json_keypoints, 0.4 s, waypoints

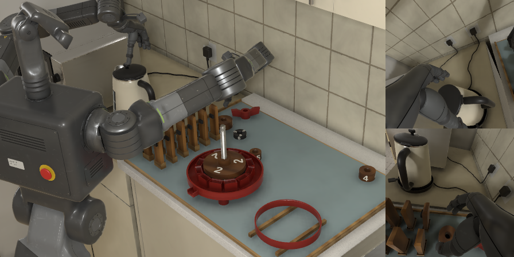R 601 -208 135, -31 27 -91, 65 76 0, 68, tips 15 5 124, 24 88 126, 6 88 126, -10 40 66, -21 39 60. L 530 49 288, 0 0 -100, -100 0 0, 96, tips 15 12 123, 21 -106 124, 4 -106 125, -13 -107 122, -28 -104 102. Base. Camera -1056 -1019 1186, 74 41 -53, 45 -89 -7
{"right": {"points": [638.5, -239.9, 244.2, 572.3, -241.4, 134.9, 629.8, -174.5, 134.7], "thumb": [14.9, 4.8, 124.4], "index": [24.0, 87.7, 125.5], "middle": [6.1, 88.5, 125.7], "ring": [-9.9, 40.1, 65.7], "little": [-21.3, 38.7, 59.5]}, "left": {"points": [530.6, 48.6, 408.0, 472.4, 48.7, 288.1, 588.4, 48.8, 287.9], "thumb": [15.1, 12.0, 123.1], "index": [21.1, -105.7, 124.2], "middle": [4.0, -106.2, 125.3], "ring": [-12.5, -106.9, 121.5], "little": [-28.1, -104.4, 102.2]}, "base": [0.0, 0.0, 0.000]}

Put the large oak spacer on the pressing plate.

{"right": {"points": [650.4, -247.7, 166.2, 585.8, -235.4, 56.6, 656.4, -182.1, 56.6], "thumb": [15.2, 4.7, 124.3], "index": [24.0, 87.9, 125.5], "middle": [6.1, 88.7, 125.8], "ring": [-10.0, 40.1, 65.8], "little": [-21.0, 38.8, 59.5]}, "left": {"points": [530.8, 48.5, 407.9, 472.5, 48.7, 288.0, 588.5, 48.7, 287.8]}}
